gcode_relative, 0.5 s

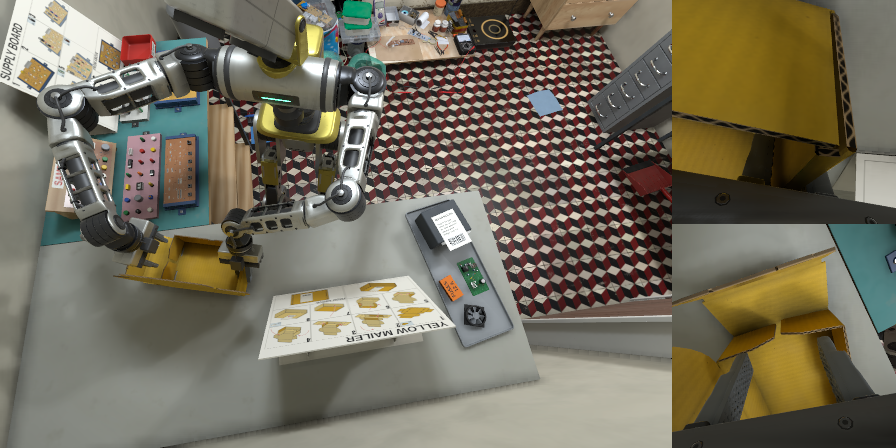R 504 -281 118, 0 0 -100, -100 5 0, 60. L 526 -57 27, 53 1 -85, -2 100 0, 16. Base. Camera 626 207 935, -32 -2 -95, -14 99 3

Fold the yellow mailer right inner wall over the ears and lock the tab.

T1 G91 G1 X-12.0 Y-11.2 Z26.1 A-0.1 B0.5 C-33.7 S57.2
T2 G91 G1 X0.9 Y0.2 Z-4.1 A0.0 B0.0 C0.0 S7.6
